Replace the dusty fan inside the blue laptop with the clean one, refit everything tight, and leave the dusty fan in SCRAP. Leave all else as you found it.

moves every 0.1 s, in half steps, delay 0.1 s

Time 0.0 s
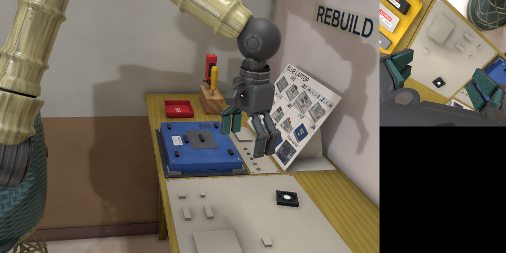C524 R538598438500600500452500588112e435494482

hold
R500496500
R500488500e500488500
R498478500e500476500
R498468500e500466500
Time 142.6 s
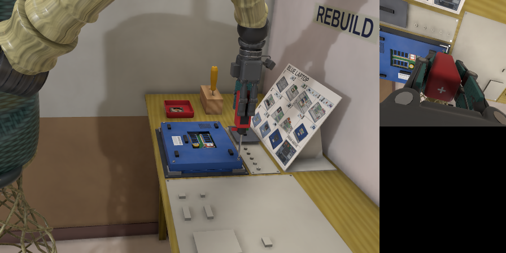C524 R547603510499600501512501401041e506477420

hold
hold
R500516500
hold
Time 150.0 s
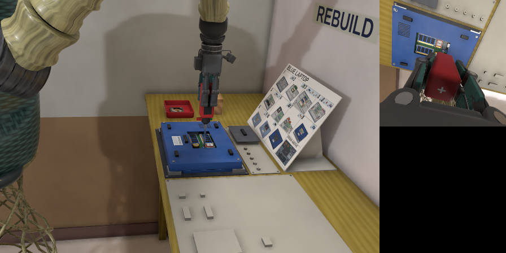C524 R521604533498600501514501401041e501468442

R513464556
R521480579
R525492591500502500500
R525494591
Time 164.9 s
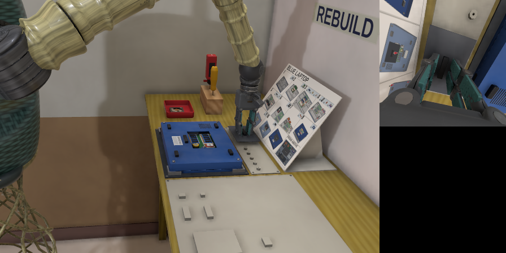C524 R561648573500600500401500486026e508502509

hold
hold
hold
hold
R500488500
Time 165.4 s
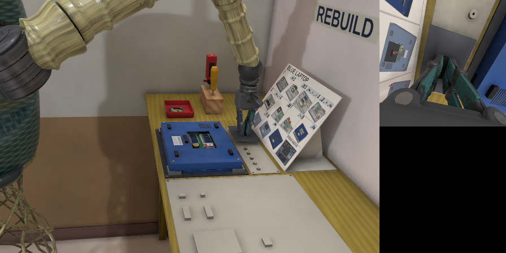C524 R560648573500600500401500486011e508502510

R498474499
R488454493
R476442483
R452442468
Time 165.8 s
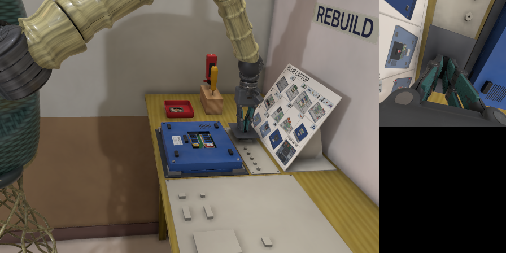C524 R558640571501600500401501486011e505494506

R432450456
R422468446498498500500
R417488443
R419498445
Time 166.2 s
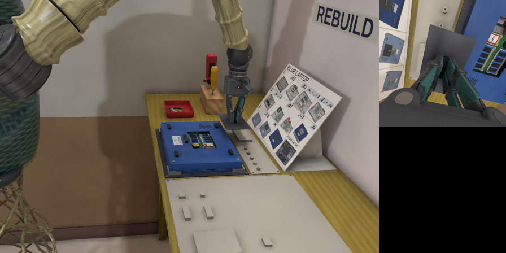C524 R544632561501600500401501485011e496479501

R424500448
R432500454
R441500460
R453500468
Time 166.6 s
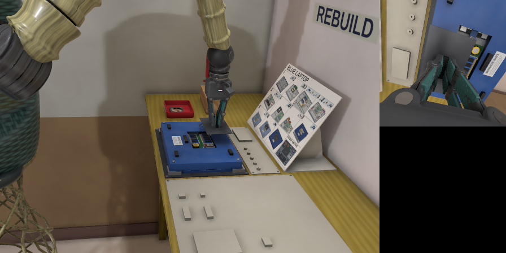C524 R528632550501600500401501485011e490471499

R463500474
R471498482
R479500488500498500500
R488500494
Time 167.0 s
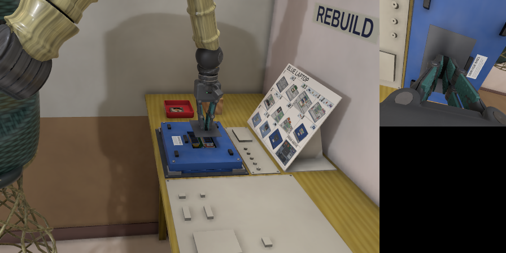C524 R520632545501600499401501485011e487468498

hold
hold
R500500500
hold
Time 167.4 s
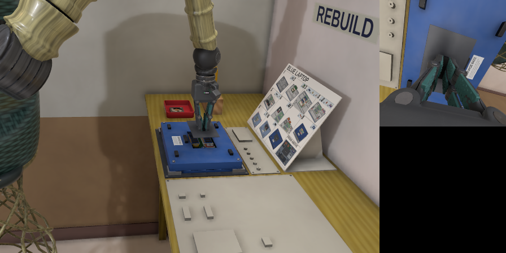C524 R520632544501600499401501484011e487468498

R498510500
R498526500
R500536502
R500538502500502500500
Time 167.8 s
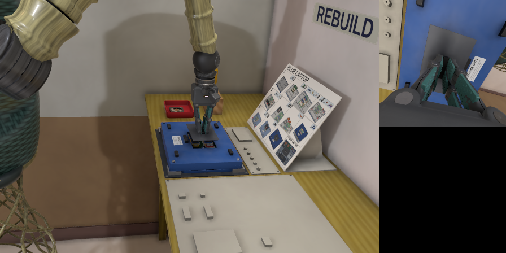C524 R520637545501600499401501484011e488471501

R498530500
R498520499
R498514500
R500516500
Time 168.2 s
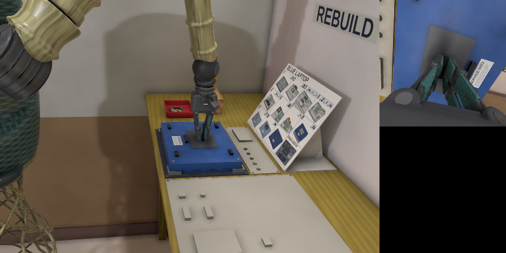C524 R519642544501600499401501485011e490475504

R500522500
R500532500500500500500
R500536500
hold
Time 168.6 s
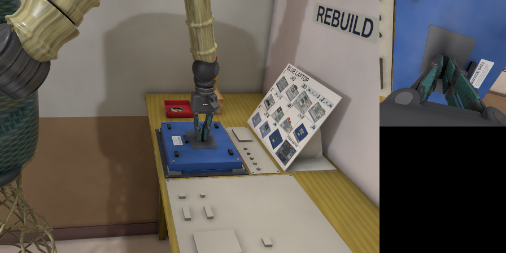C524 R519642544501600499401501485011e491475504

hold
R500518500
R500504500500500500517
R500500500
hold
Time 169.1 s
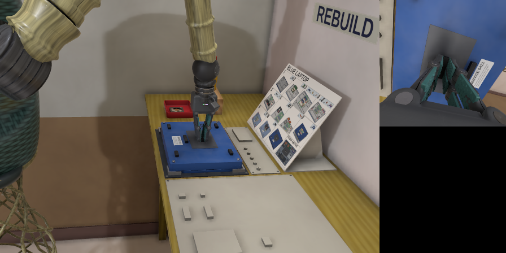C524 R520642545501600500401501485023e490475503

hold
R498498500
R500486500
R500468500500500500540
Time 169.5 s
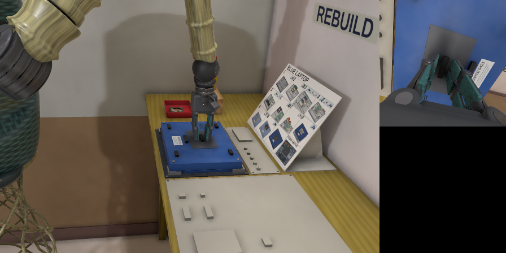C524 R519642545501600499401500485028e490474503

R498450500500500500540
R498440500500500500540
R500434500500500500528
R500432500
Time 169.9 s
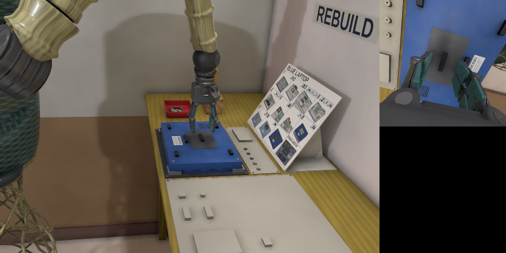C524 R519631545501600500401501485070e485466495

R500446500
R500464500
R500482502
hold
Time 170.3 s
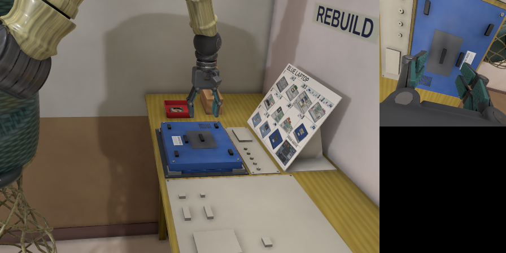C524 R519620545501600500401501485070e482461490

hold
hold
hold
hold
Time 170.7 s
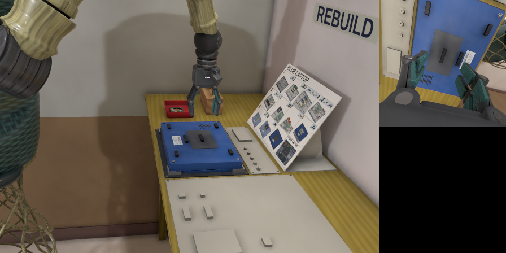C524 R519620545500600500401500485070e482461490

hold
hold
hold
hold
